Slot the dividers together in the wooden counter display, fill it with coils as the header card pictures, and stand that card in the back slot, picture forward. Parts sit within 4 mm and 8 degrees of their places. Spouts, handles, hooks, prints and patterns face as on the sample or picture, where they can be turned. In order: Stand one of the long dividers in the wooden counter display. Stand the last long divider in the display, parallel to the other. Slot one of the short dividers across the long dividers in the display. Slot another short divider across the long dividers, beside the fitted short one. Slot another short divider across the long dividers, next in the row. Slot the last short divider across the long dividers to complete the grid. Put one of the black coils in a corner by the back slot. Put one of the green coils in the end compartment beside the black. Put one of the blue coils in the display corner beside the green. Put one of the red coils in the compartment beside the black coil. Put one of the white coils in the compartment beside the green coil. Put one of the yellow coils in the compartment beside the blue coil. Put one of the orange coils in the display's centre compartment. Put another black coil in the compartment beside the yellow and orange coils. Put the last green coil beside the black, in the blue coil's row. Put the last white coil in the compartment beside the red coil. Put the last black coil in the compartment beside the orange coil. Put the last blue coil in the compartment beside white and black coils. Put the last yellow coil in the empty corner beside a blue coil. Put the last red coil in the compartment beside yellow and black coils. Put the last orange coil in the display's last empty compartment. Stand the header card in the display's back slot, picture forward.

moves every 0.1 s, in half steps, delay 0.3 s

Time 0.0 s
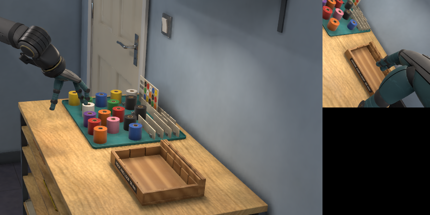C520 R443627600500600500575500566081t513490603i518589604m503590605e354577613

hold
R502502500
Re500488500
Re502478500
Re502466500
R500500502e502462498
Re502460498
Re504466498
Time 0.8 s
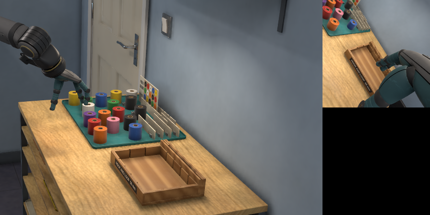C520 R443627600500600500575500566081t513490603i518589604m503590605e354576613

R502498502
hold
hold
hold
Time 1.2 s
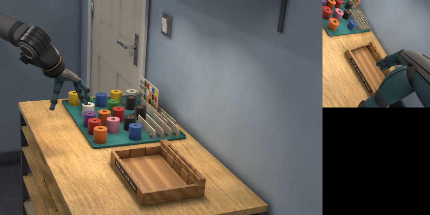C520 R443627600500600500575500566081t513490603i518589604m503590605e355569613

B502501498
B510505488
B523512471
B537519454
R504502508 B547523441
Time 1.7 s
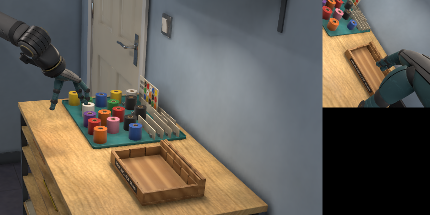C520 R443626600500600500575500566081t513490603i518589604m503590605e355568613

B553525434
B553525434
B548523440
B538519452
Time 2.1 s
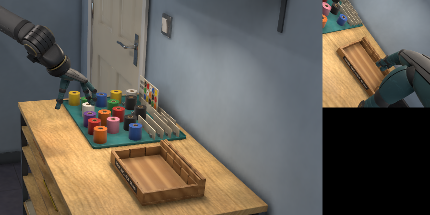C520 R448627601500600500584500555081t513490603i518589604m503590605e361568624

B525512468
B511505486
hold
hold
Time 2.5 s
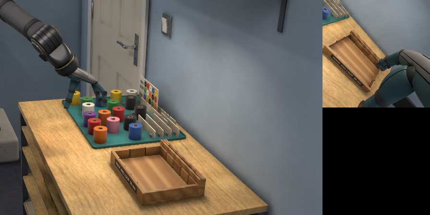C520 R454627602500600500591500541081t513490603i518589604m503590605e372568638

hold
hold
hold
hold
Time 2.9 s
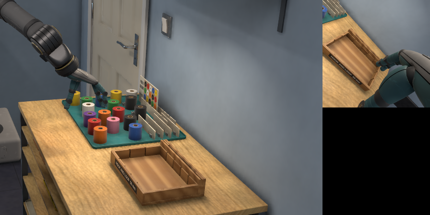C520 R454627601500600500592500540081t513490603i518589604m503590605e374568640

R511508526502500500500t500503501i500497501m500497500
R519518553t500509501i500491501m500491500
R534528589504500499500t500512501i500489501m500488500
R543534609505500497500t500512500i500488500m500488500
R554538619507500496500t500511500i500490500m500488500
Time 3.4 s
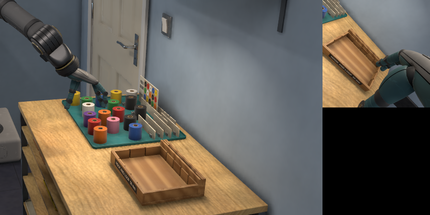C520 R455627603500600500592499540081t513491604i518587605m503588605e374568641

R558542622507500496500t500511500i500489500m500488500
R559542626507500496500t500513500i500489500m500488500
R556542628507498496500t500512500i500489500m500488500
R547542633507498496500t500510500i500488500m500488500
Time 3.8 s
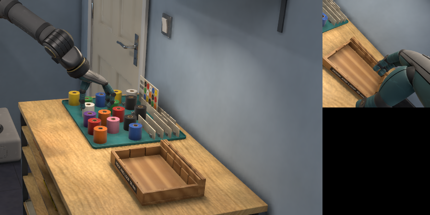C520 R462633621502600504592497540053t513506605i518572606m503572605e373568644

R540542632507500496500t500510500i500493500m500490500
R533542634507500496500t500504500i500493500m500494500
R526540634507500496500t500504500m500497500
R528542633508500498500t500503499i500496499m500498499
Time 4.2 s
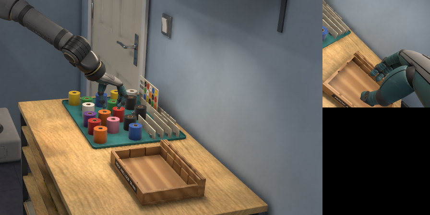C520 R470639640503600507591494540028t513519605i518559606m503559606e376568645

R534540630507500496500t501512496i500492497m500495498
R539542628507500496500t500502499i500498499m500499499
R544540629507500496500t501506499i500496499m500498500
R544542629507500496500t501509497i499494498m500497499
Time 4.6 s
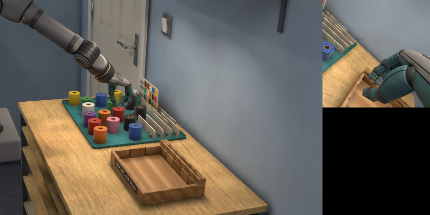C520 R475646662505599511591491540015t513525605i518552606m503553605e380569646

R546540629507498496500t501511497
R544542629507498496500t499493502i500506502m500503501
R546540629507500496500
R544540629507500496500
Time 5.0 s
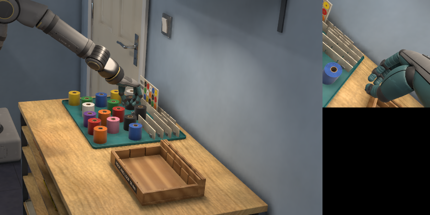C520 R483655687507599515591488539000t514535602i517545603m503548604e393574651

R546540629507500496500
R545542627507500496500
R545542627507500496500
R545542627507500496500
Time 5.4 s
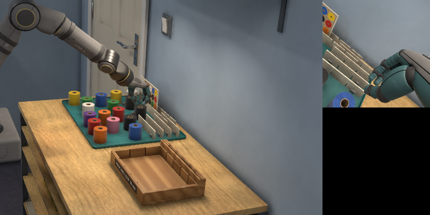C520 R490662709508598520591485539012t513527604i517552605m503552605e403582662

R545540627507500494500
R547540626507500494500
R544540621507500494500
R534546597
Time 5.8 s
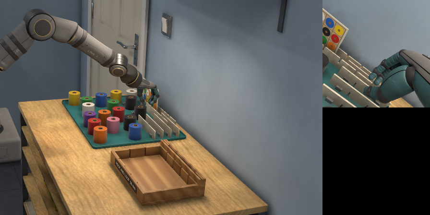C520 R498669731509597524591482538013t513526604i517552605m503552605e410595677

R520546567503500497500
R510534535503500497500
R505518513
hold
